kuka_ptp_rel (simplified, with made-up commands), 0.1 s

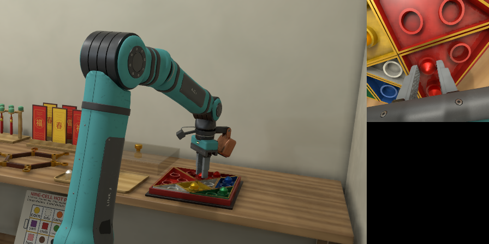R joints -6 5 106 0 68 38, 688 66 43, 0 0 -100, 53 85 0, 31. Camera -536 -620 468, 83 53 -18, 54 -84 7

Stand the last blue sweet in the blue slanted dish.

PTP_REL {A1 -0.24, A2 -0.37, A3 -0.38, A4 0.00, A5 0.75, A6 0.24}
